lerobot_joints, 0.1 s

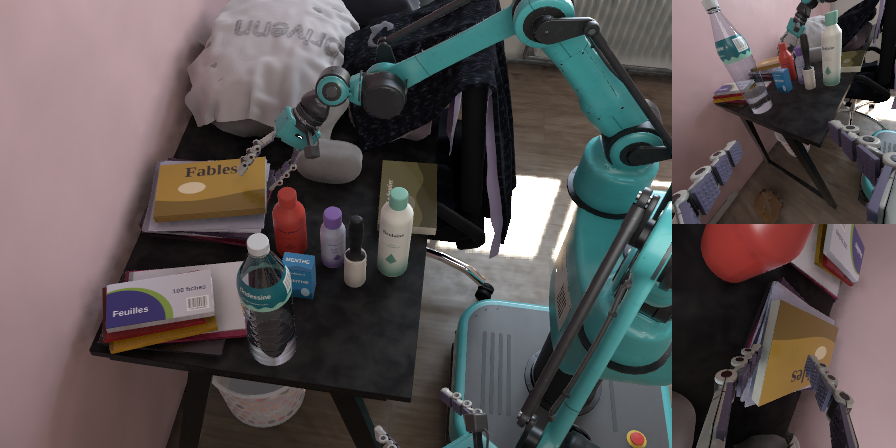R joints -3 41 127 22 53 68, 776 -63 834, 58 33 -74, 74 17 65, 65. L joints 63 34 146 65 108 77, 409 435 873, 62 -67 -41, -75 -65 -8, 116. Torso joints 10. Camera 448 903 1905, 11 -62 -78, -99 -16 0
{"right_j1.pos": -2.9, "right_j2.pos": 41.4, "right_j3.pos": 126.7, "right_j4.pos": 22.0, "right_j5.pos": 53.0, "right_j6.pos": 68.4, "right_grip.pos": 56, "left_j1.pos": 63.0, "left_j2.pos": 33.8, "left_j3.pos": 146.1, "left_j4.pos": 64.6, "left_j5.pos": 108.3, "left_j6.pos": 76.6, "left_grip.pos": 100, "t1.pos": 9.7}

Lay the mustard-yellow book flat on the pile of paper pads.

{"right_j1.pos": -2.7, "right_j2.pos": 40.2, "right_j3.pos": 128.2, "right_j4.pos": 22.0, "right_j5.pos": 53.3, "right_j6.pos": 68.3, "right_grip.pos": 56, "left_j1.pos": 63.0, "left_j2.pos": 33.9, "left_j3.pos": 146.1, "left_j4.pos": 64.6, "left_j5.pos": 108.3, "left_j6.pos": 76.6, "left_grip.pos": 100, "t1.pos": 9.7}
